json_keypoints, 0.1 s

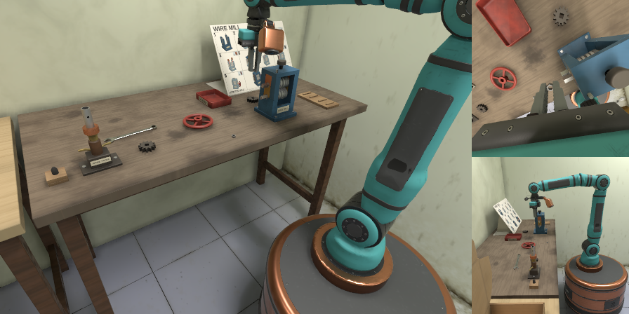R 478 283 986, -1 1 -100, 14 -99 -1, 12. Base. Camera -460 533 1257, 81 -18 -55, -18 -98 4
{"arm": {"points": [478.4, 281.9, 1105.7, 475.5, 298.4, 985.8, 479.9, 266.9, 985.6]}, "base": [0.0, 0.0, 0.000]}

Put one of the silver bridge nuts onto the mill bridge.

{"arm": {"points": [461.0, 229.7, 1141.8, 457.6, 239.1, 1021.8, 462.0, 219.6, 1021.8]}}
